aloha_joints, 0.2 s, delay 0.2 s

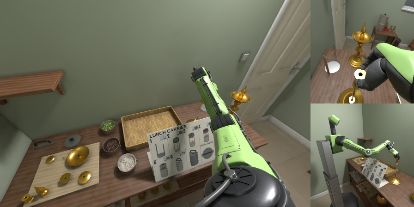R joints 38 51 66 -97 100, 488 -681 337, 31 -20 -93, -54 -84 0, 14, tips 15 26 124, 15 67 125, 6 45 63, -10 43 56. Torso joints 858. Base. Head -33 40. Camera 122 -48 802, 64 -42 -64, -55 -84 0
[0.662, 0.896, 1.154, -1.701, 1.738, 0.15, 0.015, 0.026, 0.124, 0.015, 0.067, 0.125, 0.006, 0.045, 0.063, -0.010, 0.043, 0.056, 0.858, 0.000, 0.000, 0.000, -0.577, 0.699]

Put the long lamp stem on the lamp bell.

[0.613, 0.877, 1.124, -1.642, 1.780, 0.00, 0.017, 0.047, 0.118, 0.018, 0.047, 0.119, 0.006, 0.045, 0.063, -0.010, 0.043, 0.056, 0.858, 0.000, 0.000, 0.000, -0.576, 0.699]
